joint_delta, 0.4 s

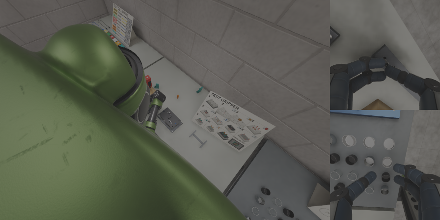R joints 78 19 93 42 -106 107, 250 -690 179, 0 0 -100, -99 -17 0, 30, tips 0 -24 146, 12 23 146, -12 23 146. L joints 35 -15 106 -49 -98 -84, 237 454 34, -11 11 -99, -70 70 16, 0, tips 0 8 129, 12 -8 131, -12 -5 130. Torso joints 724. Base. Camera 72 45 889, 29 33 -90, 75 -66 0

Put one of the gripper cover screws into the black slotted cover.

R500500500500500500501t500500500i500501500m500501500 L442509534494477455500t500497499i500504498m500499500 B500500500
